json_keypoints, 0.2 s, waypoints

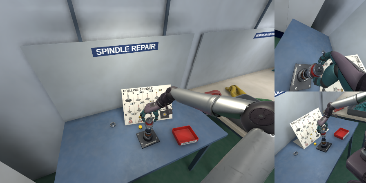R 499 120 208, 0 -1 -100, 2 100 -1, 52, tips 15 13 124, 24 80 125, 6 80 125, -10 41 64, -22 40 58. Base. Camera 30 160 765, 81 7 -58, 8 -100 0
{"arm": {"points": [499.4, 121.5, 328.2, 498.8, 84.6, 208.5, 500.1, 156.2, 207.8], "thumb": [15.3, 13.2, 124.2], "index": [23.7, 79.6, 125.3], "middle": [6.2, 79.9, 125.4], "ring": [-10.1, 40.7, 64.5], "little": [-21.7, 39.7, 58.1]}, "base": [0.0, 0.0, 0.000]}

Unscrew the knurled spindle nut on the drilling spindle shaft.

{"arm": {"points": [499.1, 120.6, 327.6, 480.1, 89.1, 207.9, 518.7, 149.7, 207.4], "thumb": [15.4, 13.3, 124.2], "index": [23.7, 79.4, 125.3], "middle": [6.1, 80.5, 125.3], "ring": [-10.1, 40.7, 66.5], "little": [-21.4, 39.6, 58.4]}, "base": [-0.1, 0.0, 0.000]}
